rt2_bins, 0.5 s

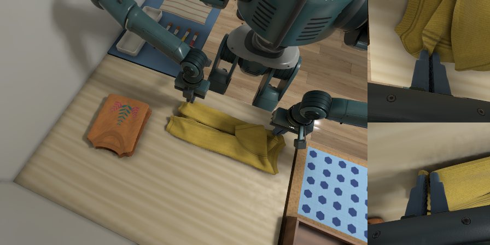R 287 -194 55, 0 0 -100, 0 100 0, 6. L 289 145 54, 0 1 -100, 1 -100 -1, 3. Base. Camera 628 -90 684, -35 -13 -93, -39 92 1

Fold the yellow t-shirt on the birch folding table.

0 124 127 120 128 128 128 239 123 129 119 128 128 128 255 128 128 128
